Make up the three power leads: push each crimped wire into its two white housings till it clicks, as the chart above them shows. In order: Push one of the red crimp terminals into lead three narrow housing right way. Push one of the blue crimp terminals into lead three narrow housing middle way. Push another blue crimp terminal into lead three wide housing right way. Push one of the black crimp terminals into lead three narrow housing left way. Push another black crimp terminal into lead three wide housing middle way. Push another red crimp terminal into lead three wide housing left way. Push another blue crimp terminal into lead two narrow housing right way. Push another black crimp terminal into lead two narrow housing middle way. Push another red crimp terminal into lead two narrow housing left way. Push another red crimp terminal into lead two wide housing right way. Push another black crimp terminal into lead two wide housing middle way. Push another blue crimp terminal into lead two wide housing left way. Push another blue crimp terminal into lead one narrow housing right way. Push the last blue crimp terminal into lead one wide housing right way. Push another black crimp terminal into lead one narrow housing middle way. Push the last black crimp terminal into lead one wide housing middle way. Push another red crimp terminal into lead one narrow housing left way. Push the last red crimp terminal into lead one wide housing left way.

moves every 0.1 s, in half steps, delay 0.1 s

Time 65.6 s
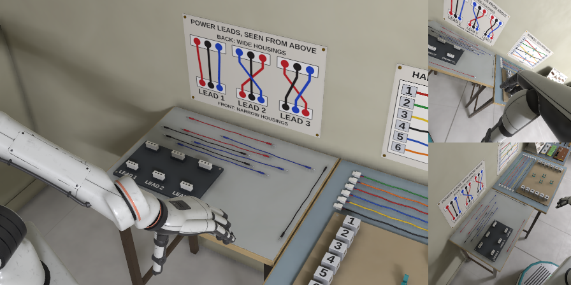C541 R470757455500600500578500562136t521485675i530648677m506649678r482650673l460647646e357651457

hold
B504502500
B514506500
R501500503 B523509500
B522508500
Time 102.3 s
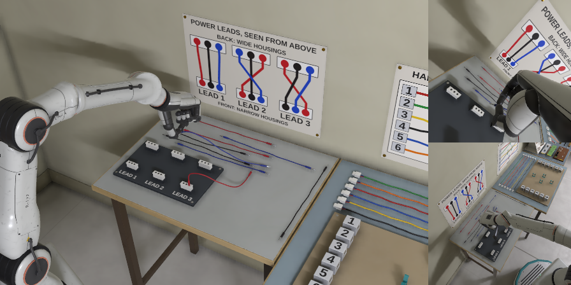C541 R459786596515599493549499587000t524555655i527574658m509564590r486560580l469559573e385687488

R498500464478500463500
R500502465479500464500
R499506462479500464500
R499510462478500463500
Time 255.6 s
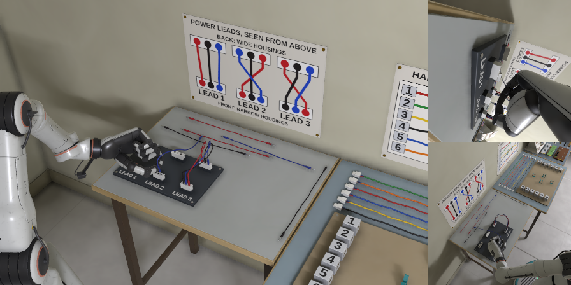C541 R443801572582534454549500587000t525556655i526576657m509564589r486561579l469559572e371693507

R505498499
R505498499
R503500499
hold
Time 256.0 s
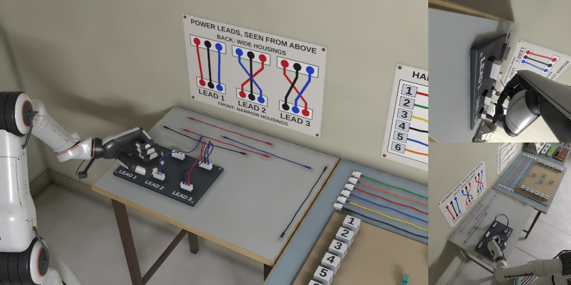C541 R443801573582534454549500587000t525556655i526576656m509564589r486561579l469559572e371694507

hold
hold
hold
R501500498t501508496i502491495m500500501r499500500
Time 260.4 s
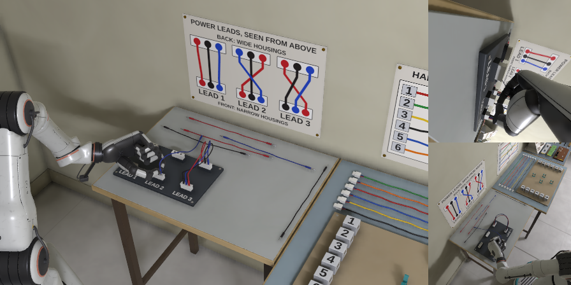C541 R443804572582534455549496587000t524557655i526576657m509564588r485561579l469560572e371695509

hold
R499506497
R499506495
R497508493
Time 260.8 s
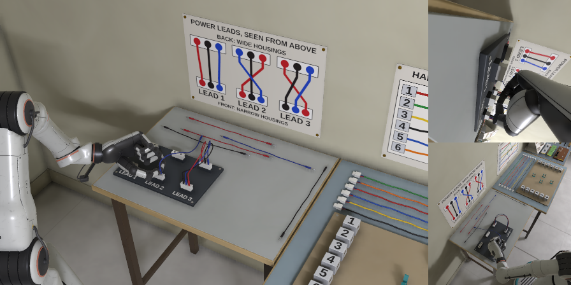C541 R443804572582535455549495587000t524557655i526576657m509564588r485561579l469560572e371695510

R497508493
R499510495
R499510497
R499510497
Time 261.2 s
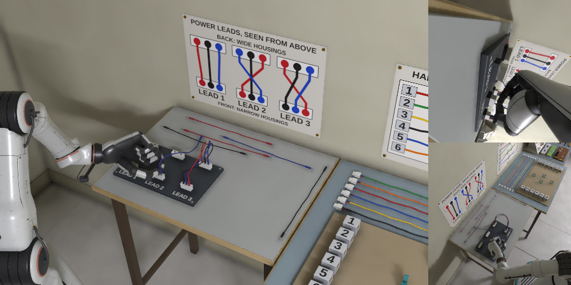C541 R443804572582535455549495587000t524557655i526576657m509564588r485561579l469560572e371695510

R499510497
R498510496
R499510495
R497508493
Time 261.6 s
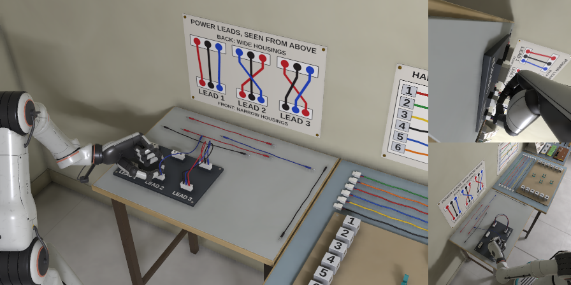C541 R443805572582535455549495587000t524557655i526576657m509564588r485561579l469560572e371696511

hold
R499506495
R499508495
hold
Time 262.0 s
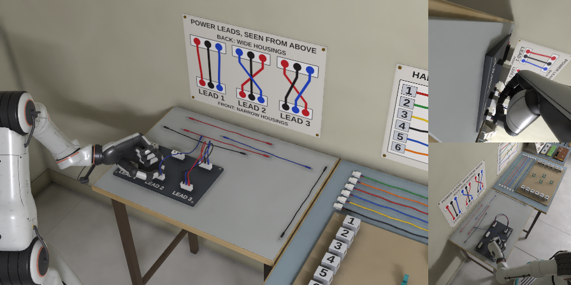C541 R443806572582535455549495587000t524558655i526576657m509564588r485561579l469560572e371696511

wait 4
R499506495t504513493i503486491
R499504495t501502499i501497499l500500501
Rt500499500i500501500l500500501
R499502495t500498500i500502500l501500500
R500500496t500497500i500502500l501500500
Rt500497500i500502500
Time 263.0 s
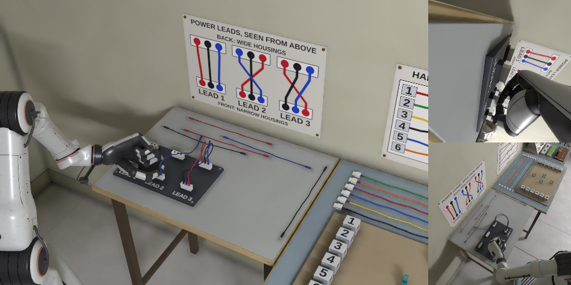C541 R443806572582535455549495587000t524556655i526578657m509564588r485561579l468560572e371696511

R502498497t500493500i499507500m500499505r500498503l501498503
R499496497t501493500i499509499m500497510r500498505l501498504
R496496500i499507499m500497511r501497510l501497508
R492494502i500502500m499499510l501499505
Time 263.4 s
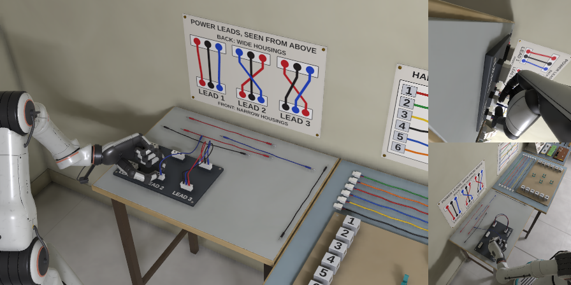C541 R443805572582535455549496587004t524549655i525586657m509562596r485559583l469557575e371696511

R486484508i500499500m499501507r500500505
R478470513i500498500m500500503r500500503l501500502
R475452522504500505500m500500502r500500503l500500502
R478440529508500514500r500500503l500500502
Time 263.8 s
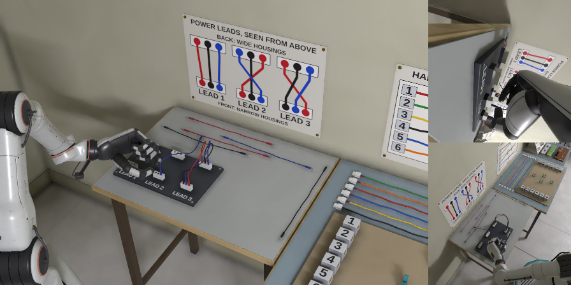C541 R439801575582535455549495587005t524547655i525586657m509561604r486558591l469556581e370695509

R492430537516502528500r500499502l500500502
R507426546525502540500m500501501r500499502l501500502
R517438554528502547500
R521458559528502547500l501499501
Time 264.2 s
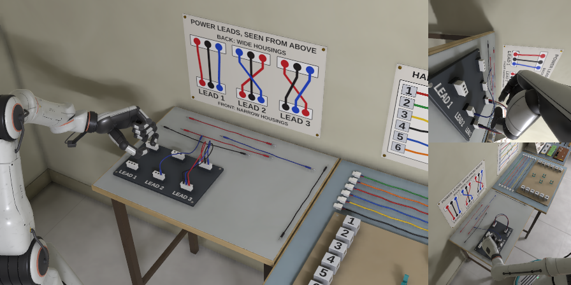C541 R438788584571558461551495586005t525547655i525586657m509561605r486557594l470556583e370688497

R522472564531502546500l500499501
R523482563531502546500
R523488563532500547500
R522494560531500546500
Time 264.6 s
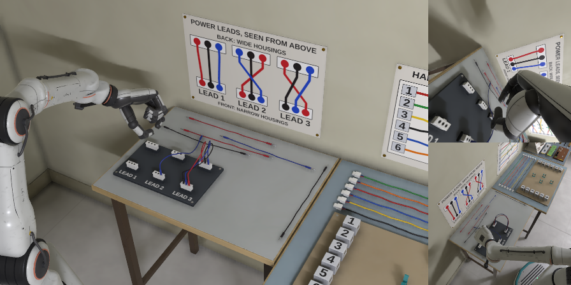C541 R441784599544586474555497584005t525547655i525586657m509562605r486557594l469555584e375687493

R523498558530502544500
R523500558528502543500
R523504558529502541500
R524510561527502540500
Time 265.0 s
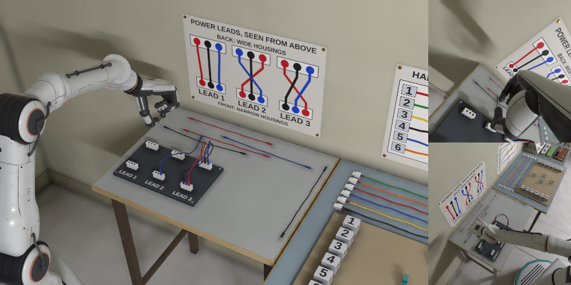C541 R443785614513599492556499583005t525547655i525586657m509562605r486557594l469555584e381690497

R523518563527502537500
R525530571523502535500
R524540568519502527500
R518546555512502514500
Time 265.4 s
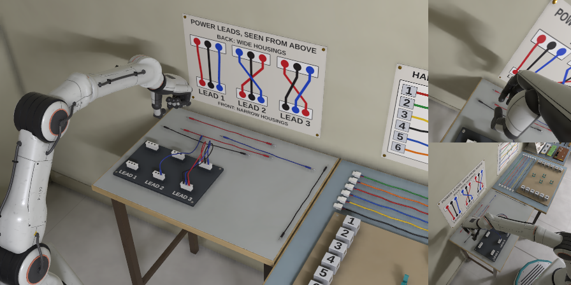C541 R447790630487599507557502582005t525548655i525586657m509562605r486557594l469555584e391697506

R509540536
R503522514
hold
hold
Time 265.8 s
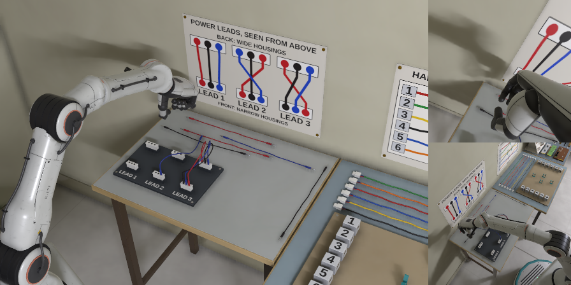C541 R449796638483598511557501582005t525548655i525586657m509562605r486557594l469555584e396703514

hold
hold
hold
hold
R488528509507498511500
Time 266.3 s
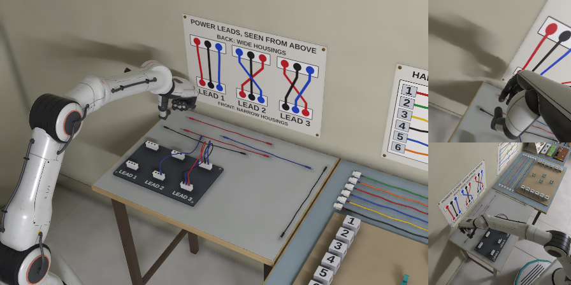C541 R449796637483598511558500582005t525548655i525586657m509562605r486557594l469555584e396703514

R475560518515498521500
R475578518517500522500
R480572514515500518500
R489560507510500511500
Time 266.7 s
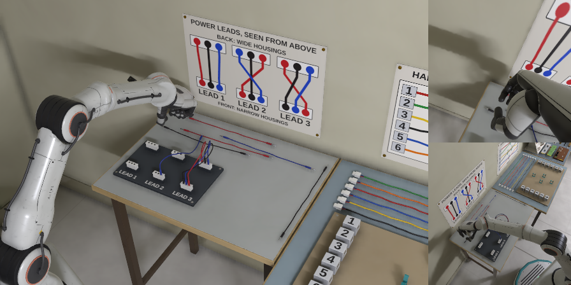C541 R444807641472594519557501582005t525548655i525586657m509562605r486557594l469555584e399707517

R495546501504502505500
R498524499
R499510497
R499504497
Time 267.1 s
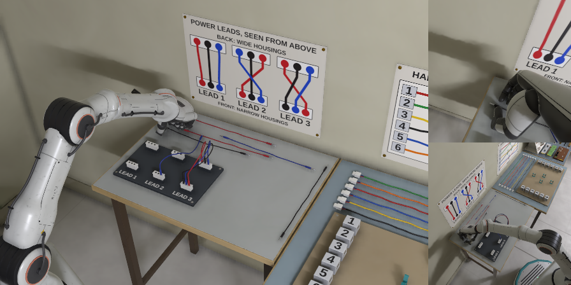C541 R442817643467592522557500582005t525548655i525586657m509562605r486557594l469555584e402711520

R499502497
hold
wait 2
Rt500504500i501495500
hold
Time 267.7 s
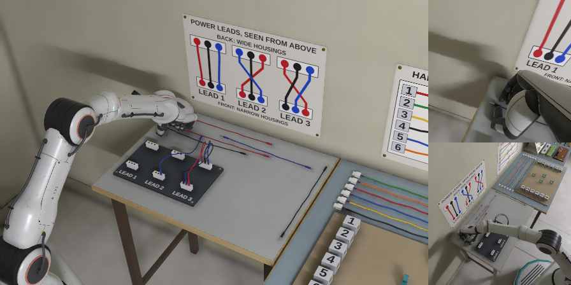C541 R442818643468592522557500582005t525548655i525586657m509562605r486557594l469555584e402711520

Ri500495500
Rt499503500i500495500
Rt499503500i500495500
Rt499503500i500495500
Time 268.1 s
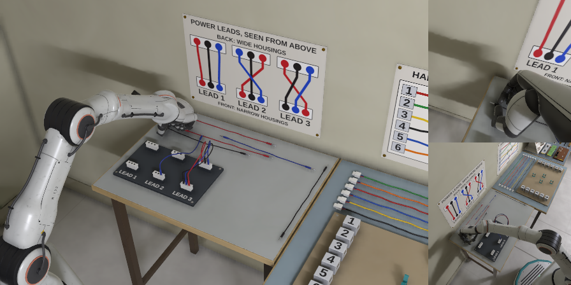C541 R442818643468592522557500582000t525552654i526579657m509562605r486557594l469555584e402711520

Rt500503500i501495500
Rt500504500
hold
Rt500501499i500498498r500500499
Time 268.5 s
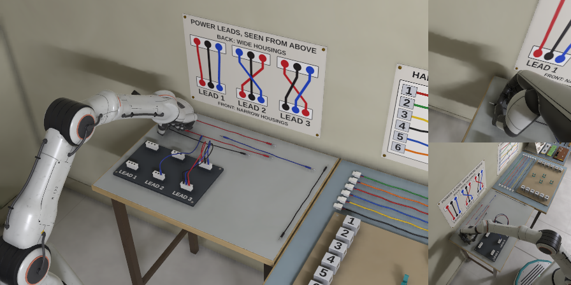C541 R442818643468592522557500582000t525555655i527575657m509562605r486557594l469555584e402711520

Rt500504497i500495496m500500496r500501496l501501497
Rt500507496i501492495m500499495r500500496l501501496
Rm500500495r500500496
Rm500500495r500500496l501501496
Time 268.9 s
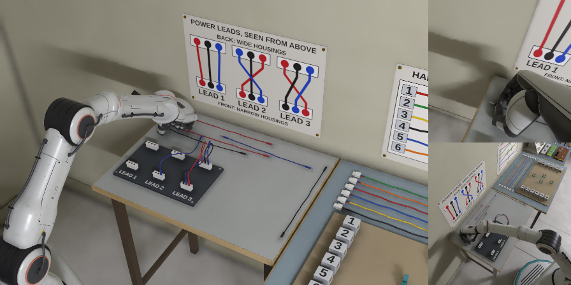C541 R442818643468592522557500582000t525555654i527575656m509562601r486557590l470556581e402711520

Rm500500496r500500496
Rm500500496r500501496l501501497
Rm500500496r499501496l500501497
R499492497t501509496i502492496m500500496r499501496l500501497
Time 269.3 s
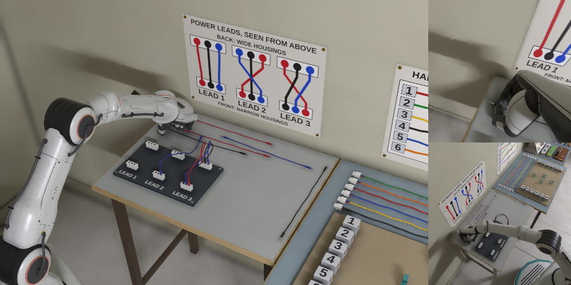C541 R442818643468592522557500582000t525555654i527574656m509562596r486557586l470558577e402711520

R499480497502502501500m500500496r499501496l500501497
R502462501507508504500t501508496i501493496m500501496r500501497l500501497
R506450506511516509500t500505498i500496498m500501497r500502497
R510448511514520511500t500504498i500497499m500502498
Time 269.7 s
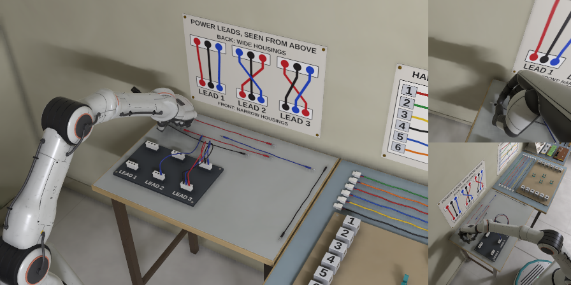C541 R442813643467590527561499579000t525555654i527574656m509563591r486558581l469559573e401709518

R515448518516524512500i501496498r499502499
R515456521517528515500i501497498r499502499
R516460524517528515500i501496498
R516462524518528513500t501505497
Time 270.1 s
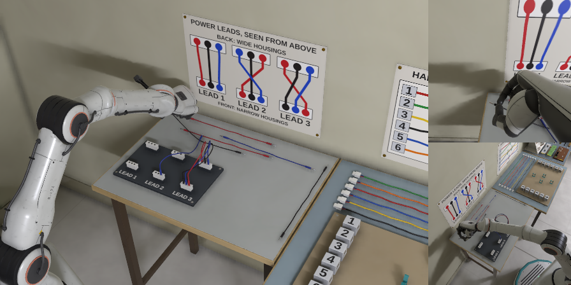C541 R445802649465583544575497566000t524555655i527574657m509564589r485561580l469559572e399706516

R519458523520528514500t501506496i501494497
R520454517520528514500t501507496
R524442510518528513500t501509496i501493496
R525436505513520510500t501510495i501492495
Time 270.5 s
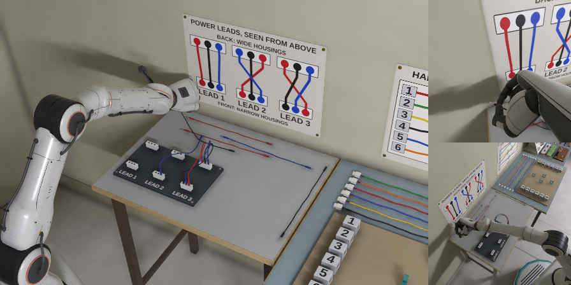C541 R450792655467571562588499548000t525554654i527574657m509564589r485561579l469559572e398705515

R523438500508510507500
R524442496503504502500
R525438494t501508496i501493497
R527430490t501505497i501496498m500500499
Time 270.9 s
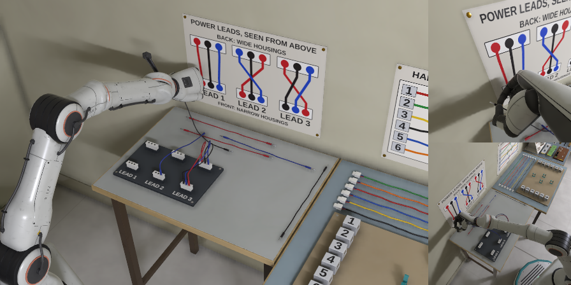C541 R456779655469567568591500541000t524555654i527574657m509564589r485561579l469559572e397702512

R528428484500502500500t501504498i500497499
R525434485t501505497i501497498
R518450490t501504498
R509476493t501505497i501496498m500500501
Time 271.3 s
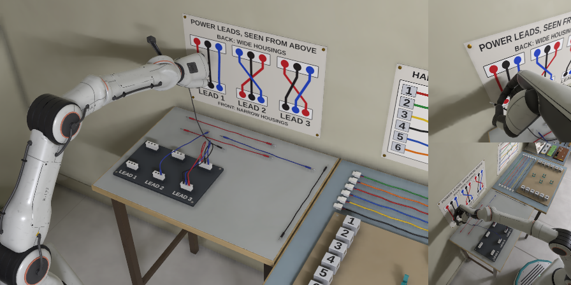C541 R461765653470567568592500540000t525555654i527574657m510564588r485561579l469559572e397700509

Rt501504498i500497499
R499496497
R499496497
hold
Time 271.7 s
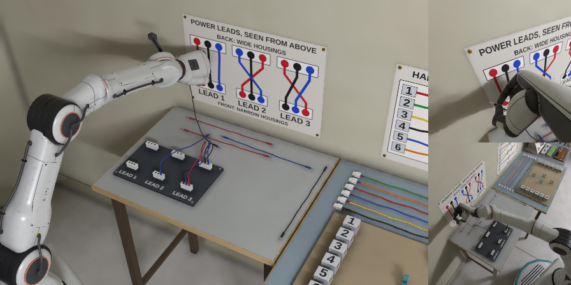C541 R462763653470567568592500540000t525554654i526575657m510564589r485561579l469559572e397700508

hold
hold
hold
hold
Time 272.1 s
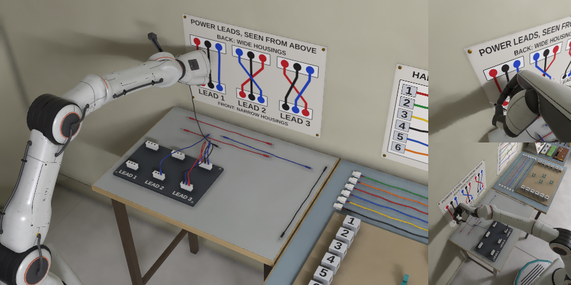C541 R462763653470567568592500540000t525555654i526574657m510564589r485561579l469559572e397700508

hold
hold
hold
hold
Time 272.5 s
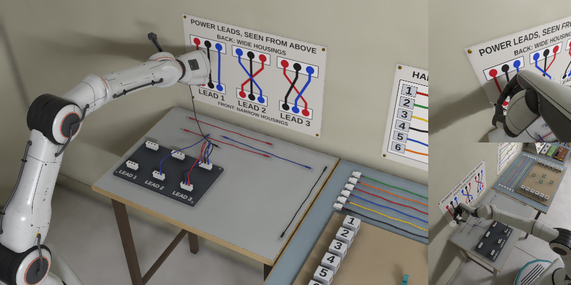C541 R462763653470567568592500540000t525555654i526574657m510564589r485561579l469559572e397700508

hold
Rt501505498
hold
hold
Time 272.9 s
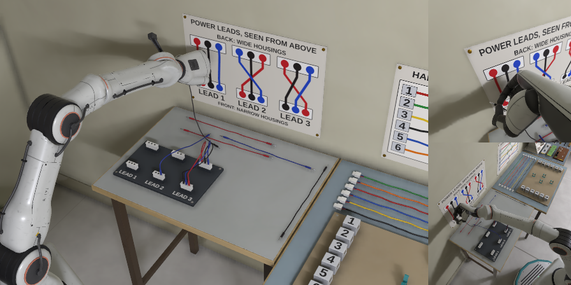C541 R462763653470567568592500540000t525555655i526574657m510564589r485561579l469559572e397700508

R499484497
R497464498
R495440497506500501500t501506497i501496498
R495426497511500504500t501505497
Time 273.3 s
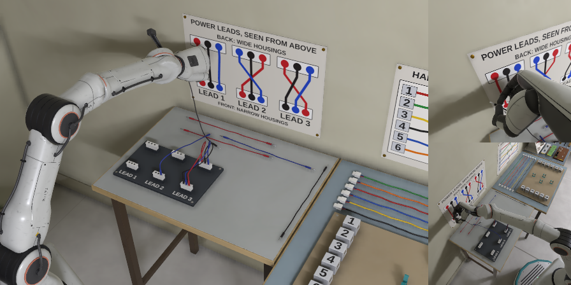C541 R462758653470566569592500540000t525555655i526574657m510564589r485561579l469559572e397699507

R498412496518498509500
R498400496523498512500
R513404487523500512500t501506497
R535412472521500508500t501505497
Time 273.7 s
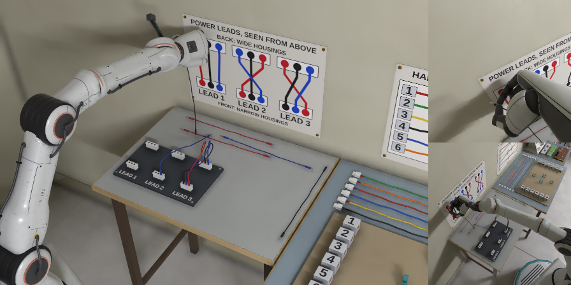C541 R461738653466554577591500541000t525555655i527574657m510564589r485561579l469559572e396696503

R564438459515500507500t501506497
R581464451t501507496i501495497
R588492446t501508496i501494497
R592504443t501507496
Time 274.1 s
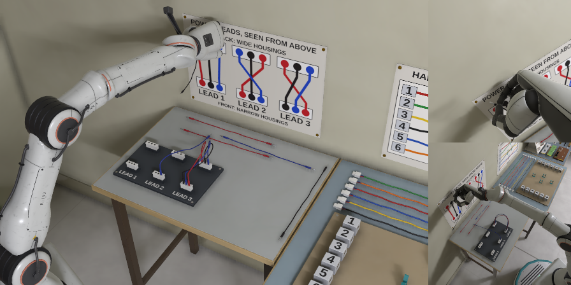C541 R476727645464546581592500540000t525555655i527574657m510564589r485561579l469559572e399696500

R586512446t501505497i500497499
R575518452
R558516462t501506497i501496499
R545514471
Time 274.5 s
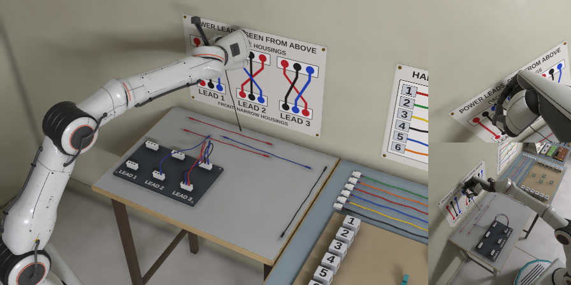C541 R493730634464546581591501541000t525555655i526575657m510564589r485561579l469559572e408700499

R527508481
R510502492i500497498
Ri500496498
Ri500497498
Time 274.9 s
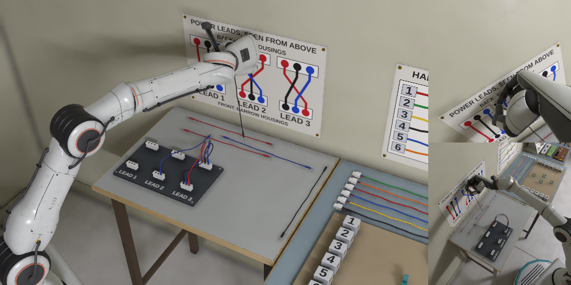C541 R499732631464546581591500541000t525555655i527574657m510564589r485561579l469559572e412702498

hold
R499498497501500498500
hold
hold
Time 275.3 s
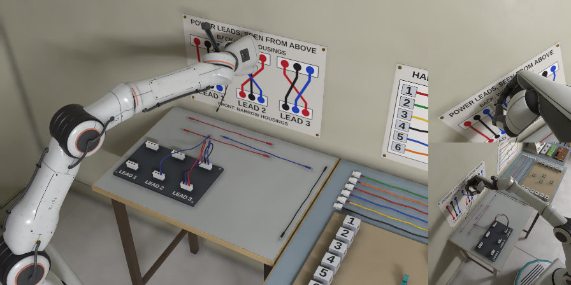C541 R499732631464546581591500541000t525555655i526575657m510564589r485561579l469559572e412702498

hold
hold
hold
hold
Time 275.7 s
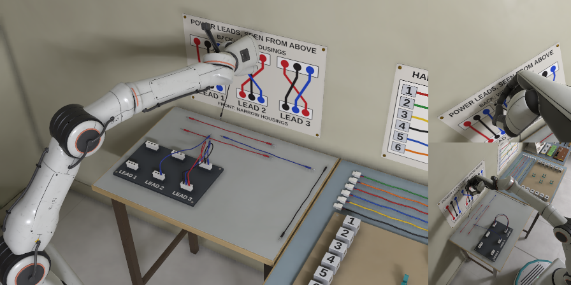C541 R499732631464546581591500540000t525555655i526575657m510564589r485561579l469559572e412702498

hold
hold
hold
hold
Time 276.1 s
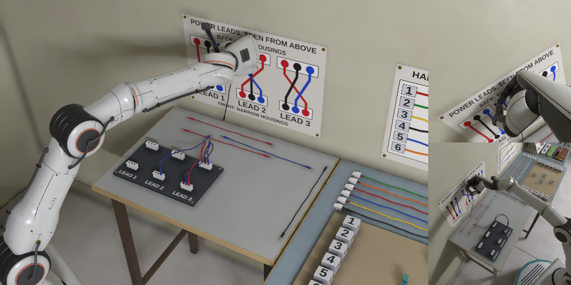C541 R499732631464546581591500541000t525555655i526575657m510564589r485561579l469559572e412702498

hold
hold
hold
hold
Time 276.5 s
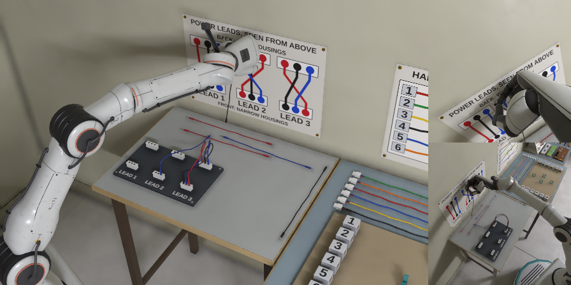C541 R499732631464546581591500541000t525555655i526575657m510564589r485561579l469559572e412702498

hold
hold
hold
hold
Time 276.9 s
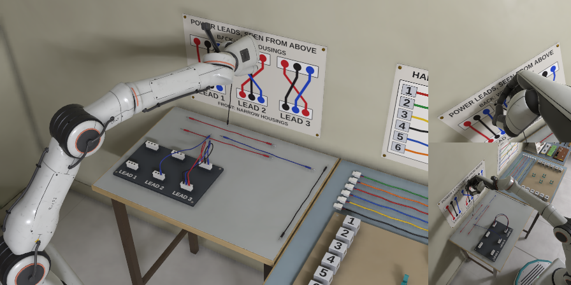C541 R499732631464546581591500541000t525555655i526575657m510564589r485561579l469559572e412702498

hold
hold
hold
hold
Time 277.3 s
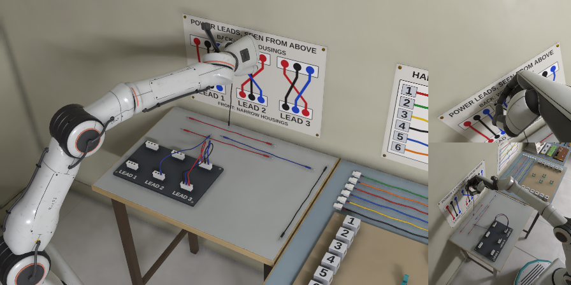C541 R499732631464546581591500541000t525555655i526575657m510564589r485561579l469559572e412702498

hold
hold
hold
hold
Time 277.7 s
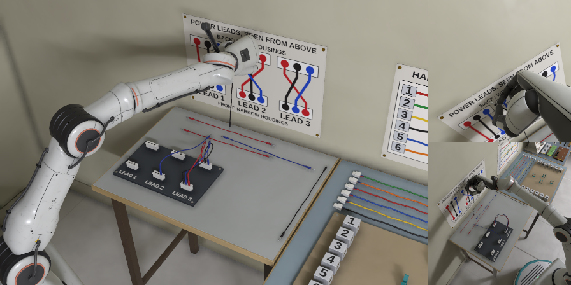C541 R499732631464546581591500541000t525555655i526575657m510564589r485561579l469559572e412702498

hold
hold
hold
hold
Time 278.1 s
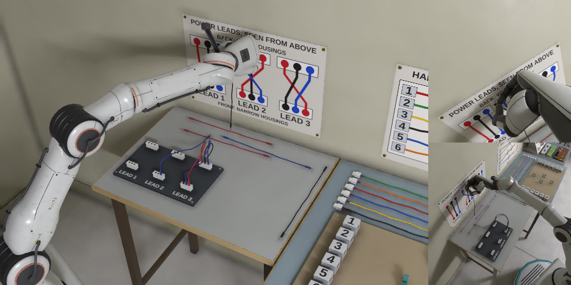C541 R499732631464546581591500541000t525555655i526575657m510564589r485561579l469559572e412702498

hold
hold
hold
hold
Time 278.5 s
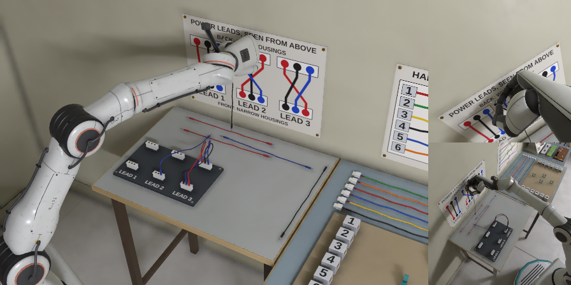C541 R499732631464546581591500541000t525555655i526575657m510564589r485561579l469559572e412702498

hold
hold
hold
hold
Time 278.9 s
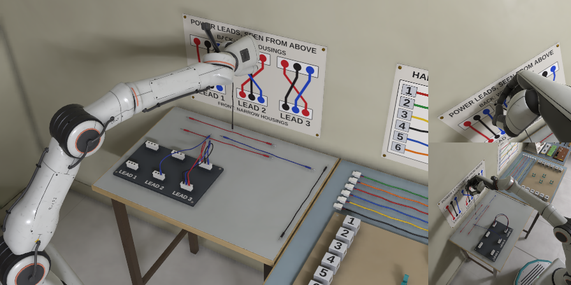C541 R499732631464546581591500541000t525555655i526575657m510564589r485561579l469559572e412702498

hold
hold
hold
hold
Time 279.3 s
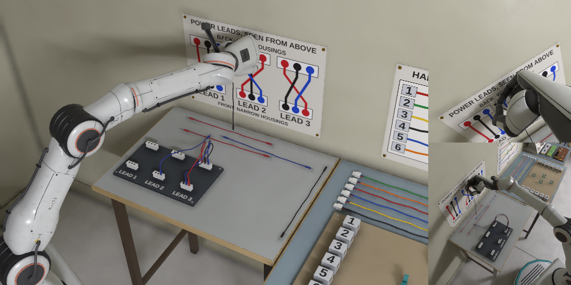C541 R499732631464546581591500541000t525555655i526575657m510564589r485561579l469559572e412702498

hold
hold
hold
hold
